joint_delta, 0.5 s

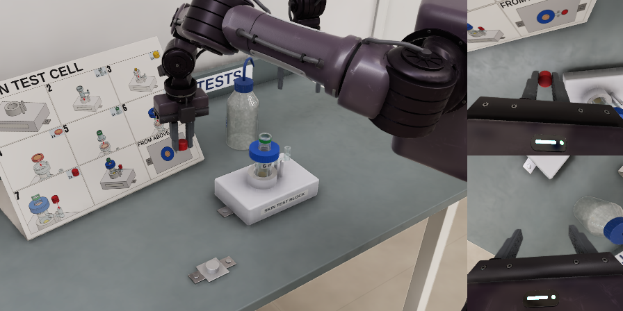R joints 115 37 -126 101 -66 16 31, 495 -195 193, -1 1 -100, 86 50 0, 81. L joints 99 11 -126 63 -63 23 -63, 597 116 132, 0 0 -100, -46 -89 0, 22. Torso joints 890. Base. Camera -165 915 844, 51 -66 -56, -78 -63 3

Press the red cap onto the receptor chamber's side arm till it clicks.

R478528478332476539314500 L568451529657508483400478 B500500500
